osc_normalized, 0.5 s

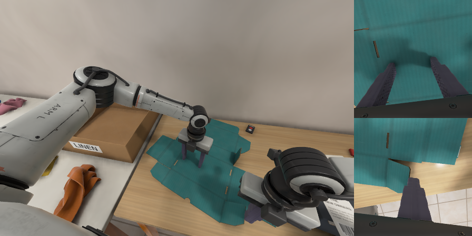R 319 -137 66, -1 -1 -100, -17 -98 1, 0. L 471 76 15, 0 0 -100, -17 -98 0, 70. Base. Camera 149 30 513, 74 28 -61, 36 -93 0

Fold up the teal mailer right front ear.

[0.090, 0.509, -0.162, 0.234, -0.042, -0.001, 0.99, 0.000, 0.000, 0.000, 0.000, 0.000, 0.000, -0.09, 0.000, 0.000, 0.000]
